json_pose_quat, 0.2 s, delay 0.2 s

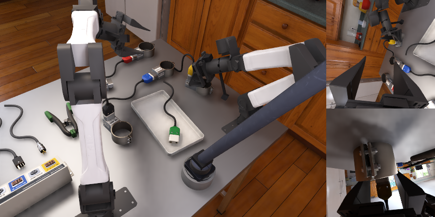R 323 -266 835, 74 35 -57, -42 91 1, 61. L 394 -56 1048, -17 -91 -38, -15 40 -90, 75. Camera -234 371 1533, 52 -45 -73, -59 -80 7
{"right": {"position": [0.323, -0.266, 0.835], "rotation": [0.451, -0.188, 0.866, 0.103], "gripper": 0.061}, "left": {"position": [0.394, -0.056, 1.048], "rotation": [0.113, 0.015, -0.829, 0.547], "gripper": 0.075}}

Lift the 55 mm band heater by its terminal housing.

{"right": {"position": [0.325, -0.265, 0.836], "rotation": [0.455, -0.186, 0.865, 0.101], "gripper": 0.031}, "left": {"position": [0.395, -0.056, 1.048], "rotation": [0.112, 0.015, -0.830, 0.547]}}
